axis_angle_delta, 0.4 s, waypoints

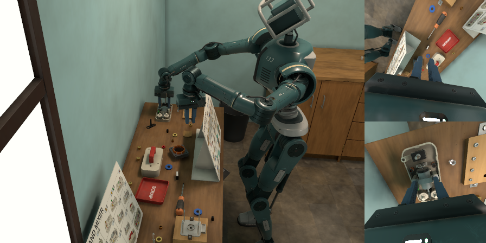R 584 -325 57, 1 -2 -100, -99 15 -1, 41. L 500 297 370, 0 -1 -100, 98 18 0, 16. Base. Camera 655 1619 1275, -8 -82 -56, -100 8 2

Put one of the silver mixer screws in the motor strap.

right position: -6.2 2.6 2.0; rotation: 0.01 0.04 -1.00 9.3; gripper: 2.3
left position: 0.0 0.0 0.0
base: 0.0 0.0 0.0
